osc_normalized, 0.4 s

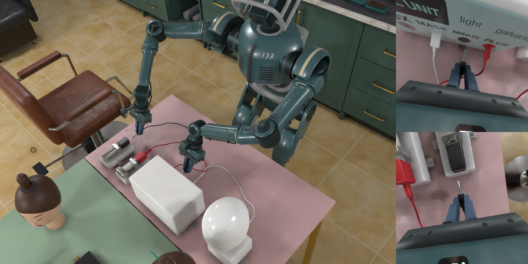R 517 -378 60, 34 -1 -94, -2 -100 0, 12. L 525 -43 61, 42 -3 -91, -3 -100 2, 12. Base. Camera 1087 741 1372, -42 -51 -75, -69 72 -10

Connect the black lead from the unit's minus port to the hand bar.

[0.089, -0.041, -0.009, 0.008, 0.012, 0.000, 1.00, 0.092, 0.030, -0.005, 0.009, 0.011, 0.012, 0.99, 0.000, 0.000, 0.000]
